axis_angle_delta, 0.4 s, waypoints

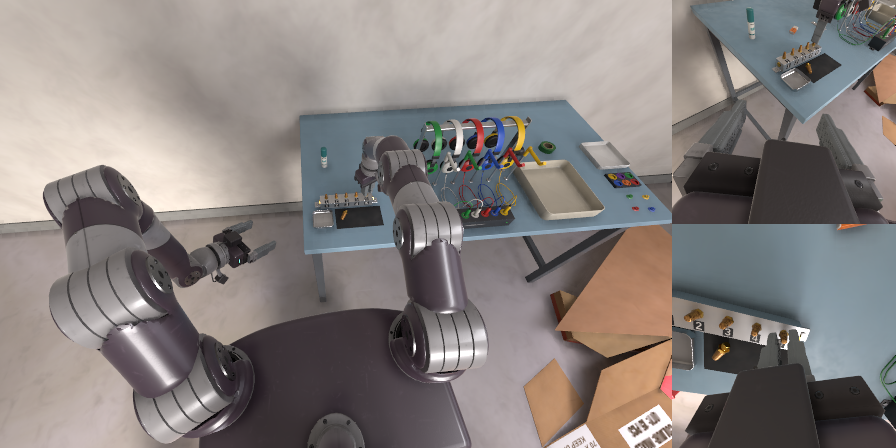R 622 -243 61, 9 -1 -100, 35 -93 4, 14. L 444 137 149, 56 -69 -45, -79 -62 -3, 94. Camera 12 -12 837, 53 -10 -84, -18 -98 0

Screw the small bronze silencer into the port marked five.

right position: 0.0 0.0 0.0; rotation: -0.08 0.01 1.00 54.0
